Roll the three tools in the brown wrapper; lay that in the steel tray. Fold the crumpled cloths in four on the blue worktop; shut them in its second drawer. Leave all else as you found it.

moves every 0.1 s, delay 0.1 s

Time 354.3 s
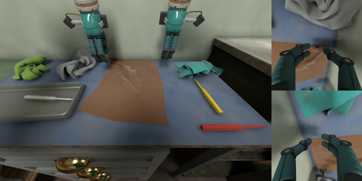C543 R532539348502597523481522404026t500478645i512521647m488521647e584475284 L468542343500597523501477597034t500526646i512475647m488475646e422447284 E500543

R509500484497515502500 L498497484498501501500e496491497
R509500483497515502500 L498499483497502501500e497492497
R509501483498514502500 L499500482497502500500e495494497
R510500484498514501500 L499500482497501500500e494494497
R509500484498514502500 L499501482497501500500e495495497
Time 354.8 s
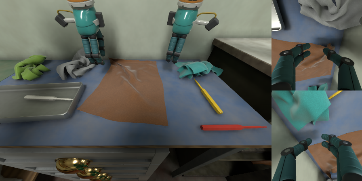C543 R537540339504598518455518412026t500478645i512521647m488521647e591476281 L467541334500598519504481598034t500526646i512475647m488475646e419443282 E500543

R509500483498515502500 L499500482497501500500
R509500483498515502500 L499499482497501500500
R509501483498515502500 L499500481497502500500
R509500484498515502500 L499500482497502500500
R509499484497514502500e512497494 L499499482
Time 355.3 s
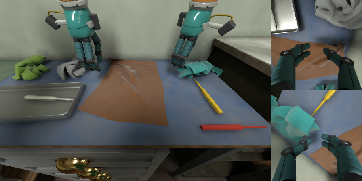C543 R542540329505599513430513430026t500478645i512521647m488521647e599476277 L467541323501599514507486599034t500526646i512475647m488475646e415440280 E500543

R509500484497514502500 L499500482497501500500
R509500484498515501500 L499500482497502500500
R510500484498515501500 L499500482497502501500
R510500483498514502500 L499500482497501501500e499494497
R510501483498514502500 L499500482497501500500e498494497
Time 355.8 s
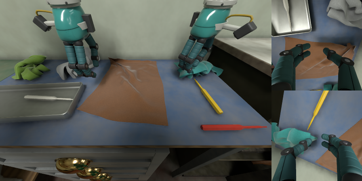C543 R547540320505600508415508449026t500478645i512521647m488521647e604476274 L466540314500600510509490599034t500526646i512475647m488475646e413439279 E500543

R509500484498515502500 L500499482498501500500
R509501483498515502500 L499501481497501500500
R509499484498515502500 L498499482497502500500
R509500484498514502500 L499500482497502500500
R509500484498514502500 L499500482497501500500
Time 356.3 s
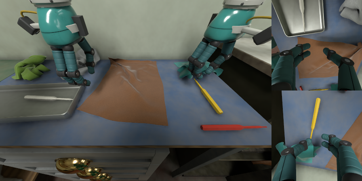C543 R552540311503600504403504474026t500478645i512521647m488521647e611476268 L465540304500600505512495599034t500526646i512475647m488475646e411436277 E500543

R509500483498515502500 L499500482497501500500
R509500484498514502500 L499499482498502501500
R508500488498511501500 L499500486498501501500e501495499
R505500491498508501500 L499500491
R503500495 L500500495
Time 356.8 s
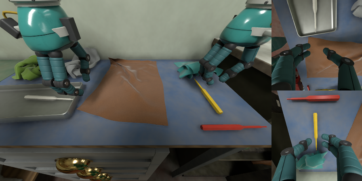C543 R556540303500600501400500498026t500478645i512521647m488521647e618475262 L465540295499600501514499599034t500526646i512475647m488475646e409435276 E500543

R501500499500501500500
hold
hold
R500502500 L501502499499501500500
R500504499 L501504497
R501507498 L500507494498500500500
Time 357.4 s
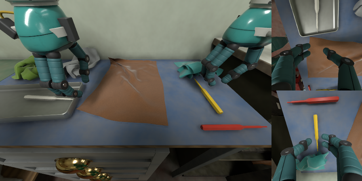C543 R557540303500600501400500500026t500478645i512521647m488521647e619475261 L465540294500600500514500599034t500526646i512475647m488475646e410435276 E500543

R501508497 L500508492497500500500
R501509497 L500509492497500500500
R500509497 L501509492497500500500
R500509498 L501509492497500500500
R501509498 L500509492497500500500
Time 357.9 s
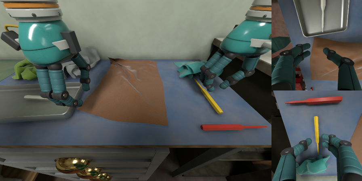C543 R557545301500600500400500500026t500478645i512521647m488521647e619478260 L465545290499600495515505599034t500526646i512475647m488475646e410438278 E500543

R501510498 L500510493497500500500
R501510498 L500510493497500500500
R500509499 L500510495
R500509500 L500511497499500500500
R500510500 L500512499
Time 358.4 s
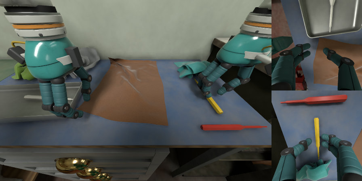C543 R557549301500600500400500500026t500478645i512521647m488521647e619480260 L465549286499600491515509598034t500526646i512475647m488475646e411441279 E500543

R500510500 L500512500e504506503
R500507500 L500510500e504504502
R500504500 L500507500e502503502
R500503500
L500504498499500500500
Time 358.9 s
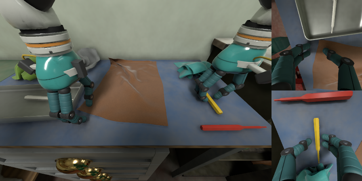C543 R557554301500600501400500500026t500478645i512521647m488521647e619482260 L465554286500600491514509599033t500525645i512475647m488475646e412445280 E500543

Rm500501500 Lt500502501
Ri500501500 Lt500502501
Rt500503500i500497500m500496500
Rt500504500i500496500 L500504497t500503501
L501504496499499500500
Rt500504500i500496500m500495500 L502504493
Rt500504500i500496500m500495500 L503504490498499500500
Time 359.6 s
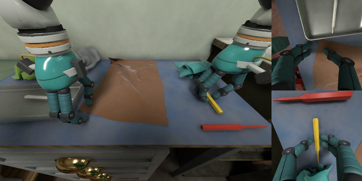C543 R557553301500600501400500500020t500481645i512517646m488519647e619482260 L466554286500600491513508599034t500526645i512475647m488475646e412444281 E500543

Rt500504500i500496500m500495500 L504504489498498500500t500500501
Rt500504500i500496500m500494499 L504505488
Rt500504500i500496500 L504505488497499500500t500495501
Rt500499500i500501500m500494499 L504505487497499500500t500493500
Rm500495500 L504506486497499500500t500490500
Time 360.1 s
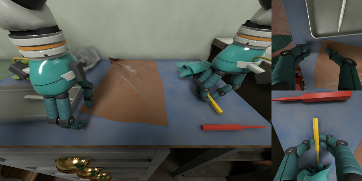C543 R557553301499600500400499500011t500486645i512514647m488514646e619482260 L467554283500600492509508599042t500534647i512475647m488475646e413443281 E500543

Rt500503499i500496499m500498500 L504506486497499501500t500488499
Rt500508497i500493498m500496498 L504506485496499501500t500486498
Rt500512496i500491497m500493497 L503506485496499500500t500485498
L502506485496499500500t500485497
Ri500491497 L502506486497499501500t500485497
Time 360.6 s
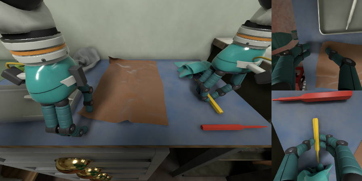C543 R557553301499600500400499500009t500487645i512513646m488513646e619482260 L468554279500600493506507600039t500531647i512475647m488475646e414443281 E500543

Rt500509496 L501505489497499501500e506502502
L501504491497499500500
L500504493t500494499
Lt500497500
Lt500498500
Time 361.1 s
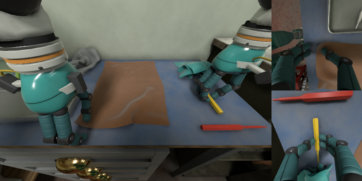C543 R557554301500600500400500500009t500488645i512513646m488513646e619482260 L469554275500600491504509600029t500521645i512475647m488475646e415443281 E500543

Lt500499500
Lt500499500
R501499500 L499501496499500500500t500501500
R501497500 L499498497500499500500
R500493500 L499493498501499500500t500501500
R500489500 L500488500502499500500t500503501
R500489500 L500487500503499500500t500503501
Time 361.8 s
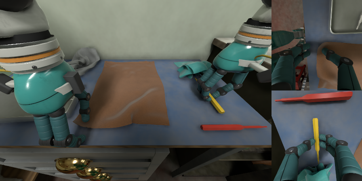C543 R557552300500600500400500500009t500488645i512513647m488513646e619481260 L469553274500600492503508600031t500523645i512475647m488475646e415442281 E500543

R500490500 L499487500503499501500
R500490500 L499487500503499501500t500502500
R500490500 L500487501503499500500
R499492500 L500490500503499500500
R500495500 L500493500502499500500
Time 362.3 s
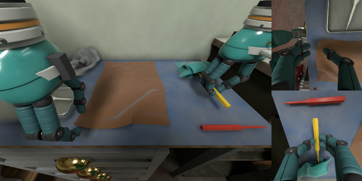C543 R557546301500600501400500500009t500488645i512513647m488513646e620478260 L468546275500600498501502600034t500526646i512475647m488475646e413436278 E500543

R500498500
hold
hold
hold
R497500499500497500500e498497503 L497500501t500498500i500501500m500501500
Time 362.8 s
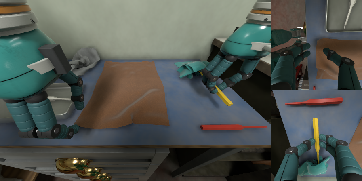C543 R557545301500600501400500500009t500488645i512513647m488513646e620478260 L468544275500600500500500600034t500526646i512475647m488475646e413435278 E500543

R493500499500494500500 L494499502t500495498i500504499m500504499
R488499499500490500500 L490498504t500499500i500501500m500501500
R484499499499486500500 L488497506t500495499i500504499m500504499
R482499499499485500500 L486497507t500499501i500502501m500502501e489494492
R482499499500485500500 L486497506t500498500i500502500m500502500
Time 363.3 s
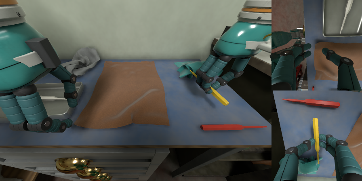C543 R551544300500600500402500480009t500488645i512513647m488513646e616478264 L463542277500600500500500600026t500522645i512478646m488479646e408433275 E500543

R482499499501485500500 L486497506t500500501
R482499499500485500500 L486498506
R483499499500485500500 L486497507
R483499499500485500500 L486496507
R482498499500485500500 L486497506
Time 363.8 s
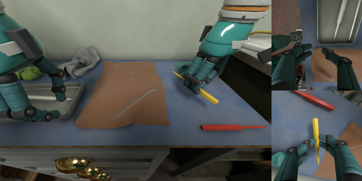C543 R541543300500600500412500453009t500488645i512513647m488513646e609479269 L456541281500600500500500600025t500522646i512479646m488479646e401432270 E500543

R482498499500485500500 L486497506
R482499499500485500500 L487498506
R482499499500485500500 L487498507
R482499499500486500500 L487498507
R482499499500486500500 L487499508
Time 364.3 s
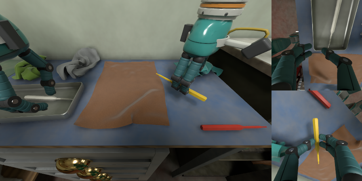C543 R532543299500600500426500433009t500488645i512513647m488513646e603480273 L449539284500600500500500600025t500522646i512479646m488479646e396432267 E500543

R481500499500485500500 L487499508500501500500
R481501499500485500500 L487500508e487508493
R479502499500485500500 L487500509e487509493
R478503499500485500500 L487501509501501500500
R478503500500485500500 L488500509
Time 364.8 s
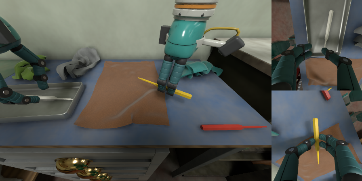C543 R520543299500600500450500413009t500488645i512513647m488513646e592481279 L442539289500600500502500600025t500522646i512479646m488479646e389434262 E500543

R479504499500485500500 L488501509500501501500
R478503499500485500500 L488501510
R478503499500485501500 L488501510500501500500
R478503499500485501500 L487501509
R478503499500485500500 L488500509500501500500
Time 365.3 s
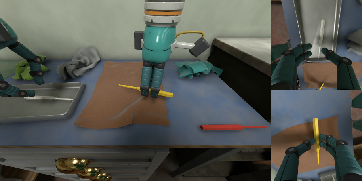C543 R508545298500600500476500403009t500488645i512513647m488513646e582482283 L435540294500600500504500600025t500522646i512479646m488479646e386436260 E500543

R478503499500485500500 L488500509
R479503499500486500500 L488501509500501500500
R483503499500489500500 L491501507500501500500
R488502499501492500500 L494500505
L497500503
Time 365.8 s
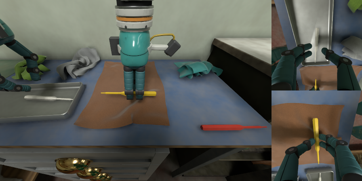C543 R499546298500600500499500400009t500488645i512513647m488513646e572482285 L430540298500600500505500600025t500522646i512479646m488479646e384437258 E500543

Rt500508497i500490496m500492497
R500500500
hold
hold
R500501500
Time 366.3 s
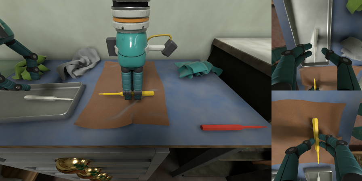C543 R498546298500600501500501400009t500487645i512512646m488513646e572482285 L429540298500600500505500600025t500522646i512479646m488479646e384437258 E500543

R500503500
R500506500
R500507500
R500508500
R500508500
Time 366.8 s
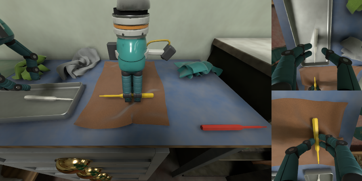C543 R498549298500600501500501400009t500487645i512512646m488513646e572484285 L429540298500600500505500600025t500522646i512479646m488479646e384437258 E500543

R500508500
R500507500t500510496i500492497
R500506500
R500504500
R500502500
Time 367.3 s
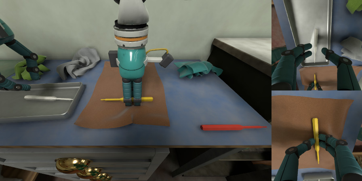C543 R498553298500600501500501400009t500487645i512512646m488513646e571486284 L429540298500600500505500600025t500522646i512479646m488479646e384437258 E500543

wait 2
Rt500509496i500493497m500494497
Rt500502498i500498499m500499499
Rt500495500i500504500m500504500
Rt500493500i500506500m500506500
Rt500493501i500506500m500506501
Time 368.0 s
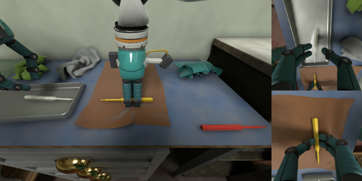C543 R498553298500600501500501400012t500486645i512514646m488514646e571486284 L429540298500600500505500600025t500522646i512479646m488479646e384437258 E500543

Rt500496500m500503500
Rt500499500m500501500
hold
hold
hold
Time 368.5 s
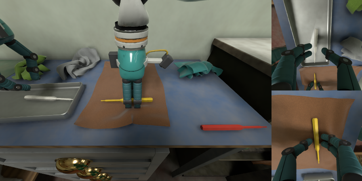C543 R498553298500600501500501400023t500480645i512519646m488519646e571486284 L429540298500600500505500600025t500522646i512479646m488479646e384437258 E500543

R500495500t500498500i500502500m500502500
R501490500
R502484499i500501500
R504481498499500500500
R509483496
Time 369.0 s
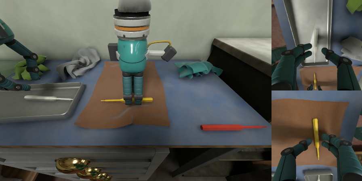C543 R499548297500600501500501400026t500478645i512521646m488521646e572484285 L429540298500600500505500600025t500522646i512479646m488479646e384437258 E500543

R514487495
R518492492e519492498
R522496490
R524498489
R524499489
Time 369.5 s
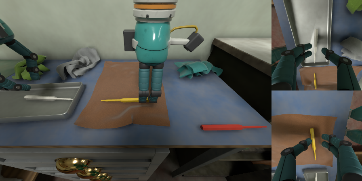C543 R508543293500600500500500400026t500478645i512521646m488521646e581480284 L429540298500600500505500600025t500522646i512479646m488479646e384437258 E500543

R524499490
R524499490
R524498489
R524498489
R524499490
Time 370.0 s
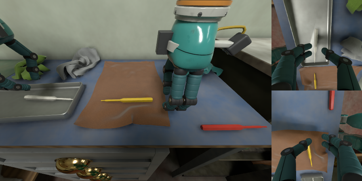C543 R521542288500600501500501400026t500478645i512521646m488521646e594478279 L429540298500600500505500600025t500522646i512479646m488479646e384437258 E500543

R524499490
R524499490
R524499490
R524501491
R525503491
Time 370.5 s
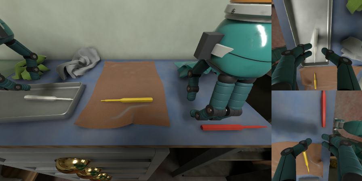C543 R534541282500600501500501400026t500478645i512521646m488521646e607476272 L429540298500600500505500600025t500522646i512479646m488479646e384437258 E500543

R525505492
R525506492
R525506493
R523506493
R518505494
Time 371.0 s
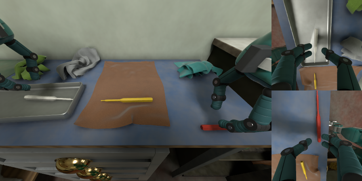C543 R549544278500600501500501400026t500478645i512521646m488521646e620474260 L429540298500600500505500600025t500522646i512479646m488479646e384437258 E500543

R513504496
hold
R502500500
R500500500
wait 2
R500501500 L500502499
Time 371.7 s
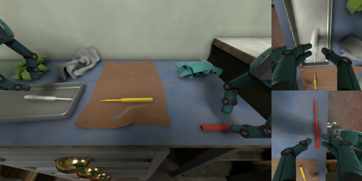C543 R552545276500600500500500400026t500478645i512521646m488521646e623473257 L429540298500600500505500600025t500522646i512479646m488479646e384437258 E500543

R500503500 L500505499500501500500
R500505500 L500509499
R500506500 L500511499e503502505
R500506501 L500511499
R500507500 L500511499500501500500
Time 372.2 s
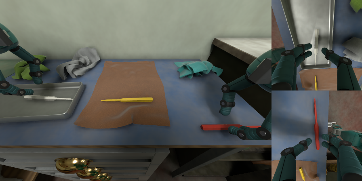C543 R552548276500600500500500400026t500478645i512521646m488521646e623474257 L429544298500600500506500600025t500522646i512479646m488479646e385438260 E500543

R500506500 L500511499
R500507500 L500512499
R500507501 L500512499
R500506500 L500511499
R500506500 L500511499
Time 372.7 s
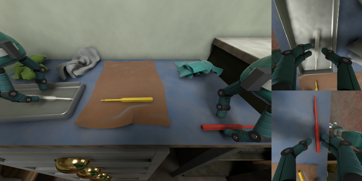C543 R552551277500600500500500400026t500478645i512521646m488521646e622476257 L429550297500600500507500600025t500522646i512479646m488479646e386441262 E500543

R500506500 L500511500
R500505500 L500509501
R500503500 L500506500
R500502500 L500504500t500501500
Li500500501m500500501
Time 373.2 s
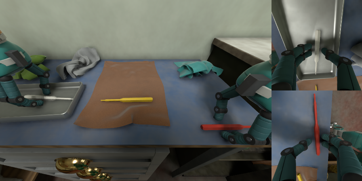C543 R552553277500600500500500400026t500478645i512521646m488521646e622478257 L429554297500600500507500600025t500521646i512479646m488479646e386443264 E500543

hold
Lt500501500m500499501
Li500499501m500499501
Rm500500501 Lt500501500
Rt500500501
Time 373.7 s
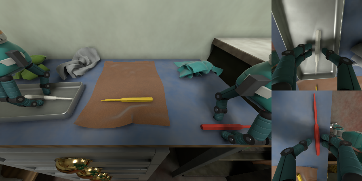C543 R552553277500600500500500400026t500478645i512521646m488521646e622478257 L429554297500600500507500600025t500522645i512480646m488480646e387444264 E500543

Rt500504500i500496500m500496500 Lt500496501i500504501m500504501
Rm500495500
Rt500505500i500496500 Lt500495500i500504500
Rt500505500i500496500m500495500 L499504500t500494500i500505500m500505500
Rt500505500i500496500m500495500 Lt500494500i500505500m500505500
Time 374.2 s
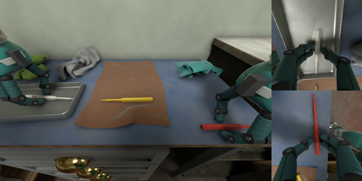C543 R552553277500600500500500400020t500481646i512517646m488519647e622478257 L430553298500600500507500600019t500519646i512483647m488483647e387443264 E500543

Rt500506500i500496500m500494500 Lt500494500i500505500m500505500
Rt500506500i500496500m500494500 Lt500494499i500505500m500505500
Rt500506499i500496500m500494499 Lt500499499i500501500m500505500
Rt500502499i500495500m500499499 Lt500495498i500502499m500502499
Rt500506498i500498499m500497499 Lt500491496i500504498m500504498
